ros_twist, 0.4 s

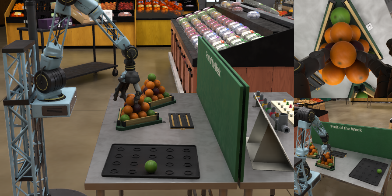R 512 6 150, 0 0 -100, -74 67 -1, 51, tips 0 -38 176, 30 95 176, 0 36 178, -30 102 174. Base. Camera 487 -2325 845, 5 96 -28, 100 -5 -1

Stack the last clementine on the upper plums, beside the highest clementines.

twist: {linear: {x: 0.000, y: 0.000, z: 0.008}, angular: {x: 0.00, y: 0.00, z: 0.00}}
gripper: {position: 0.053}
thumb: {thumb_x: 0.000, thumb_y: -0.015, thumb_z: 0.003}
index: {index_x: 0.000, index_y: 0.000, index_z: 0.000}
middle: {middle_x: 0.000, middle_y: 0.024, middle_z: 0.005}
ring: {ring_x: 0.000, ring_y: -0.014, ring_z: 0.009}
cmd_vel: {linear: {x: 0.000, y: 0.000}, angular: {z: 0.000}}
